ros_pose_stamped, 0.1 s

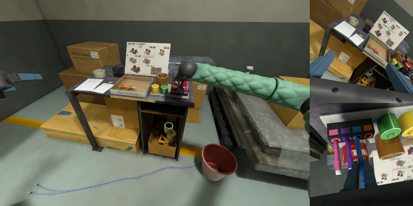R 852 -277 140, 78 -14 -61, 17 99 0, 11. L 602 385 288, 90 -21 -38, -8 -94 33, 110. Base. Camera 146 -12 487, 80 -12 -58, -14 -99 0
right_pose: {position: {x: 0.8515, y: -0.2765, z: 0.1400}, orientation: {x: 0.075, y: 0.895, z: -0.039, w: 0.439}}
right_gripper: {position: 0.0106}
left_pose: {position: {x: 0.6021, y: 0.3853, z: 0.2885}, orientation: {x: 0.828, y: 0.055, z: 0.534, w: 0.162}}
left_gripper: {position: 0.1100}
base: {forward: 0.0000, left: 0.0000, turn_left: 0.000}

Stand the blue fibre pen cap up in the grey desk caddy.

right_pose: {position: {x: 0.8681, y: -0.2792, z: 0.1359}, orientation: {x: 0.076, y: 0.895, z: -0.039, w: 0.439}}
right_gripper: {position: 0.0000}
left_pose: {position: {x: 0.6030, y: 0.3854, z: 0.2879}, orientation: {x: 0.828, y: 0.054, z: 0.534, w: 0.161}}
